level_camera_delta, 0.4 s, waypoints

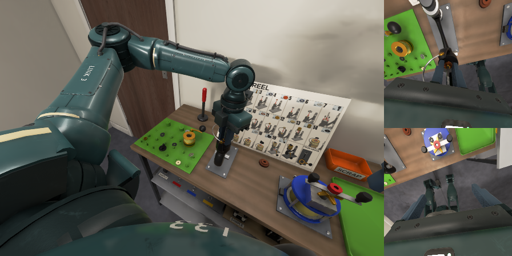R 296 165 52, 0 100 0, 80 0 -60, 110. L 110 314 318, -1 100 1, 51 1 -86, 20. Base. Head 37 40. Camera 482, 0 64 77, 100 0 0

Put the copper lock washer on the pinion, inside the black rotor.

R500500500 L500504500500500500496 B500500500 E499500
